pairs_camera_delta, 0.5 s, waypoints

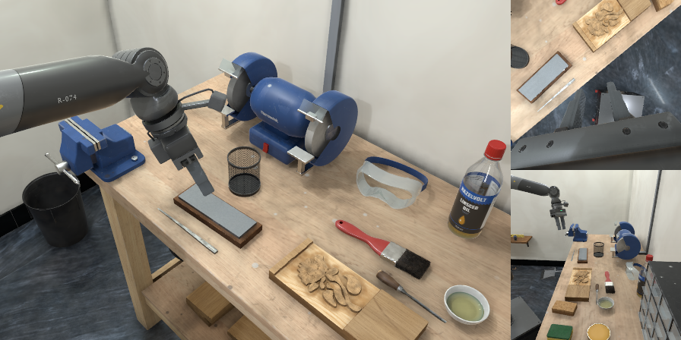R -92 20 859, 38 74 55, 34 45 -83, 38. Camera 847, 0 -76 -66

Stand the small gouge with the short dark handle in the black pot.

position x=+171 y=+64 z=+43 rotation rx=+2.5 ry=+35.4 rz=+5.9 grip=-1
